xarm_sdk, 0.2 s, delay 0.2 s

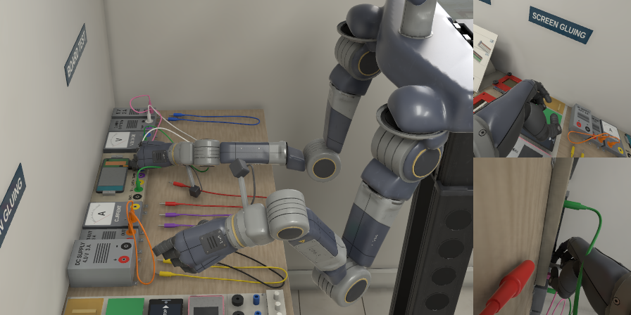R 637 -299 28, 39 -80 -46, 92 38 13, 0, tips 12 38 104, 18 57 109, 7 45 63, -10 43 56, -22 42 51. L 511 297 244, 50 -63 -59, -78 -62 0, 14, tips 17 -27 106, 17 -68 108, 6 -44 74, -10 -40 66, -21 -39 60. Base. Camera 430 1170 999, -3 -83 -55, -100 3 1
right.set_servo_cartesian([637.0, -299.1, 28.4, 164.0, 61.3, 98.3])
right.set_gripper_position(0)
right.move_thumb(11.8, 38.0, 104.1)
right.move_index(18.3, 57.5, 108.8)
right.move_middle(6.5, 44.7, 62.9)
right.move_ring(-10.2, 43.1, 55.6)
right.move_little(-22.2, 42.3, 50.8)
left.set_servo_cartesian([511.3, 296.8, 243.7, 179.9, -53.9, -51.6])
left.set_gripper_position(127)
left.move_thumb(17.1, -26.5, 106.4)
left.move_index(17.3, -67.8, 107.8)
left.move_middle(6.4, -43.7, 74.3)
left.move_ring(-9.9, -39.9, 66.1)
left.move_little(-21.4, -38.8, 59.7)
base.move(0.0, 0.0, 0.0)

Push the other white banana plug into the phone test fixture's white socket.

right.set_servo_cartesian([638.1, -299.6, 26.6, 166.3, 60.9, 100.1])
right.move_thumb(20.6, 59.1, 90.5)
right.move_index(23.5, 35.5, 90.8)
right.move_ring(-10.6, 42.5, 55.9)
right.move_little(-21.8, 42.3, 51.0)
left.set_servo_cartesian([514.4, 295.7, 242.8, 179.7, -53.7, -51.5])
left.move_thumb(16.4, -26.8, 106.6)
left.move_index(17.6, -67.6, 107.5)
left.move_middle(6.4, -43.8, 74.5)
left.move_ring(-9.9, -40.0, 66.2)
left.move_little(-21.2, -38.8, 59.7)
base.move(0.0, -0.1, 0.0)
